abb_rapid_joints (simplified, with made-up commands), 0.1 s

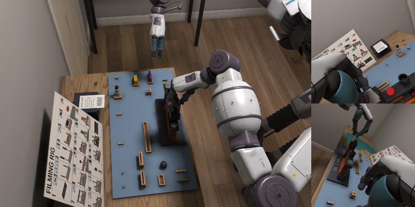R joints 125 74 -97 106 129 -53 -54, 665 -295 185, 6 20 -98, 28 94 21, 35, tips 21 30 153, 34 86 154, 9 86 155. L joints 110 41 -71 132 50 -100 78, 626 52 234, 9 1 -100, -99 5 -9, 0, tips 22 -49 153, 34 -67 154, 9 -66 155. Torso joints 405. Base. Camera 828 760 1167, -9 -60 -79, -99 13 1
T_ROB_R: MoveAbsJ [124.9,73.7,-97.1,106.3,128.6,-52.9,-54.5], v10, fine, tool0;
T_ROB_R: g_MoveTo 35.1;
T_ROB_R: Set_thumb [21.5,30.1,152.9];
T_ROB_R: Set_index [33.9,85.6,154.3];
T_ROB_R: Set_middle [9.0,85.7,154.5];
T_ROB_L: MoveAbsJ [110.0,41.4,-70.6,132.4,50.2,-99.8,77.8], v10, fine, tool0;
T_ROB_L: g_MoveTo 0.0;
T_ROB_L: Set_thumb [21.7,-49.1,153.1];
T_ROB_L: Set_index [33.9,-67.0,154.4];
T_ROB_L: Set_middle [8.5,-66.3,154.8];
Set_torso [404.7];
Set_base [0.0,0.0,0.0];

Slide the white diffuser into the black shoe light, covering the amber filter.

T_ROB_R: Set_thumb [21.4,29.7,152.9];
T_ROB_R: Set_index [34.1,85.5,154.2];
T_ROB_R: Set_middle [9.0,86.2,154.8];
T_ROB_L: MoveAbsJ [109.4,41.5,-70.9,132.5,49.5,-99.5,77.9], v40, fine, tool0;
T_ROB_L: Set_thumb [23.6,-64.7,147.9];
T_ROB_L: Set_index [32.3,-59.9,151.6];
T_ROB_L: Set_middle [7.8,-57.7,150.7];
Set_base [-0.1,0.0,0.0];
